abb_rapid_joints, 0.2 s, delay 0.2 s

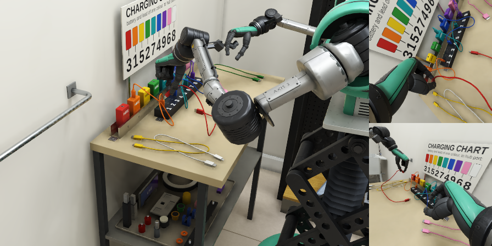R joints -1 49 9 96 112 -63 -40, 455 -299 162, 6 63 -78, 78 45 42, 14, tips 15 26 125, 15 67 125, 7 44 74, -9 40 66, -22 39 59. L joints 53 32 -54 102 40 -73 15, 538 64 155, 9 13 -99, -80 60 0, 1, tips 15 -35 124, 16 -58 126, 6 -45 62, -10 -44 56, -22 -42 51. Torso joints 309. Base. Camera 17 1188 744, 33 -80 -50, -91 -40 4
T_ROB_R: MoveAbsJ [-0.6,49.4,9.4,95.9,111.6,-63.3,-40.1], vmax, fine, tool0;
T_ROB_R: g_MoveTo 14.2;
T_ROB_R: Set_thumb [15.0,26.2,124.8];
T_ROB_R: Set_index [14.9,66.9,125.1];
T_ROB_R: Set_middle [6.6,43.9,73.9];
T_ROB_R: Set_ring [-9.5,39.9,66.0];
T_ROB_R: Set_little [-21.6,38.8,59.1];
T_ROB_L: MoveAbsJ [53.1,32.3,-54.0,101.6,40.2,-72.6,14.6], vmax, fine, tool0;
T_ROB_L: g_MoveTo 1.5;
T_ROB_L: Set_thumb [14.8,-34.8,124.5];
T_ROB_L: Set_index [15.7,-57.7,126.0];
T_ROB_L: Set_middle [6.4,-44.9,62.4];
T_ROB_L: Set_ring [-10.3,-43.6,55.6];
T_ROB_L: Set_little [-22.0,-41.6,51.0];
Set_torso [309.2];
Set_base [0.0,0.0,0.0];

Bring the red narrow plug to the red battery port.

T_ROB_R: g_MoveTo 14.3;
T_ROB_R: Set_thumb [15.4,26.8,125.0];
T_ROB_R: Set_index [14.4,67.7,126.0];
T_ROB_R: Set_middle [6.5,43.5,73.1];
T_ROB_R: Set_ring [-9.5,39.9,66.2];
T_ROB_R: Set_little [-21.3,39.2,58.4];
T_ROB_L: MoveAbsJ [53.8,30.0,-47.3,90.8,46.8,-71.1,18.5], vmax, fine, tool0;
T_ROB_L: g_MoveTo 0.0;
T_ROB_L: Set_thumb [16.0,-47.4,120.4];
T_ROB_L: Set_index [17.8,-43.5,120.9];
T_ROB_L: Set_middle [6.3,-45.0,62.4];
T_ROB_L: Set_ring [-10.7,-43.1,56.0];
T_ROB_L: Set_little [-21.4,-40.8,51.4];
Set_base [0.0,0.2,0.0];
